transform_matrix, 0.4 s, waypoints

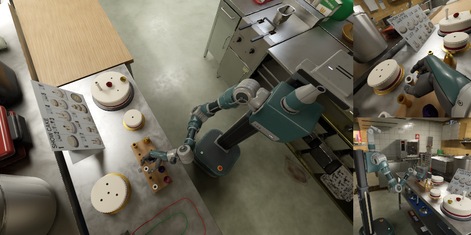R 598 -314 936, 85 -4 -53, -4 -100 1, 23, tips 15 20 124, 16 73 126, 6 43 74, -10 40 66, -21 39 60. Base. Camera 619 -181 1822, -35 -21 -91, -65 75 8
matrix: 0.531 -0.041 0.847 0.598 -0.014 -0.999 -0.040 -0.314 0.847 0.010 -0.531 0.936; gripper: 0.023; thumb: 0.015 0.020 0.124; index: 0.016 0.073 0.126; middle: 0.006 0.043 0.074; ring: -0.010 0.040 0.066; little: -0.021 0.039 0.060
base: 0.000 0.000 0.000

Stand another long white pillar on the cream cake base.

matrix: 0.531 -0.043 0.846 0.598 -0.016 -0.999 -0.041 -0.314 0.847 0.008 -0.531 0.936; gripper: 0.014; thumb: 0.015 0.026 0.124; index: 0.016 0.065 0.125; middle: 0.006 0.044 0.074; ring: -0.010 0.041 0.064; little: -0.021 0.038 0.058
